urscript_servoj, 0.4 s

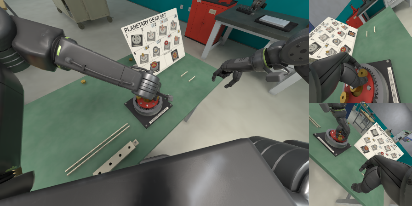R joints 123 106 -102 133 101 -73 -6, 352 -340 182, 1 0 -100, 82 58 1, 25, tips 12 13 105, 12 66 106, 5 36 62, -9 33 55, -18 33 50. L joints 115 6 -116 119 60 -58 99, 409 -89 84, 0 1 -100, -89 45 1, 10, tips 13 -23 104, 13 -56 105, 6 -37 56, -8 -34 51, -18 -33 46. Torso joints 648. Base. Head -13 57. Camera 120 -17 485, 53 -12 -84, -22 -98 0
servoj([2.1493, 1.8477, -1.7771, 2.3200, 1.7634, -1.2809, -0.1005]) # right
rq_move(176) # right
set_thumb([0.012, 0.013, 0.105]) # right
set_index([0.012, 0.066, 0.106]) # right
set_middle([0.005, 0.036, 0.062]) # right
set_ring([-0.009, 0.033, 0.055]) # right
set_little([-0.018, 0.033, 0.050]) # right
servoj([2.0012, 0.1128, -2.0262, 2.0698, 1.0406, -1.0146, 1.7351]) # left
rq_move(222) # left
set_thumb([0.013, -0.023, 0.104]) # left
set_index([0.013, -0.056, 0.105]) # left
set_middle([0.006, -0.037, 0.056]) # left
set_ring([-0.008, -0.034, 0.051]) # left
set_little([-0.018, -0.033, 0.046]) # left
set_torso([0.648])
set_base([0.000, 0.000, 0.0000])
set_head([-0.2182, 0.9933])

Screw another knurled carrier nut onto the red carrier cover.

servoj([2.1497, 1.8514, -1.7758, 2.3205, 1.7644, -1.2830, -0.1032]) # right
rq_move(175) # right
set_thumb([0.013, 0.013, 0.105]) # right
set_middle([0.005, 0.037, 0.062]) # right
servoj([2.0462, 0.2219, -2.1492, 1.9789, 1.4350, -0.4064, 0.6350]) # left
rq_move(255) # left
set_thumb([0.014, -0.038, 0.100]) # left
set_index([0.015, -0.043, 0.101]) # left
set_middle([0.006, -0.038, 0.053]) # left
set_ring([-0.008, -0.035, 0.048]) # left
set_little([-0.017, -0.034, 0.044]) # left
set_head([-0.2155, 0.9924])
